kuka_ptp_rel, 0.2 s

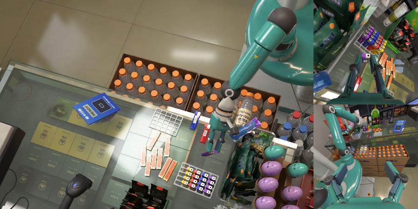R joints 0 13 88 47 97 89, 401 -93 305, -24 90 -36, 96 17 -21, 96. L joints 69 -3 113 -80 18 -55, 176 726 118, 3 75 -66, 80 38 47, 23. Torso joints 507. Camera 42 1155 1681, 23 -31 -92, -93 -34 -12

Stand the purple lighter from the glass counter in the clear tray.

L: PTP_REL {A1 1.89, A2 2.23, A3 -3.42, A4 1.84, A5 -0.96, A6 -22.68}
L: GRIP(11.3)
